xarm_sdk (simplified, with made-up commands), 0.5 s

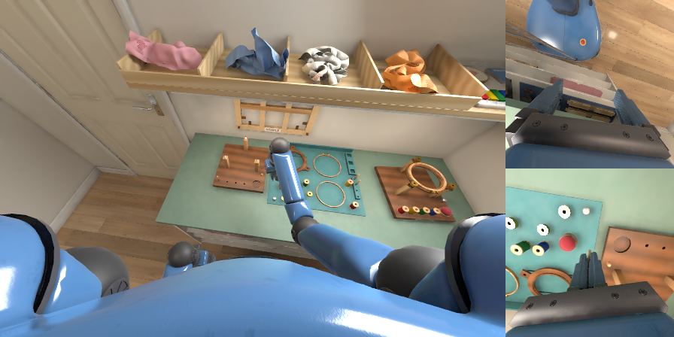R 531 -107 938, 0 -1 -100, -18 98 -1, 7. L 161 212 877, 0 0 -100, 0 100 0, 94. Base. Camera 101 0 1665, 55 0 -84, 0 -100 0
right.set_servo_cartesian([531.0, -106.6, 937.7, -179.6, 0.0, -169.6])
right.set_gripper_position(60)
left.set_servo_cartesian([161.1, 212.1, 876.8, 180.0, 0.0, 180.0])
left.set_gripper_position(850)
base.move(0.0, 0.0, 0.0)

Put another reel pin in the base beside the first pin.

right.set_servo_cartesian([540.2, 19.4, 927.5, -180.0, -0.2, -156.2])
right.set_gripper_position(0)
left.set_servo_cartesian([160.9, 212.1, 876.8, 180.0, 0.0, 180.0])
base.move(-0.2, 0.1, 0.0)
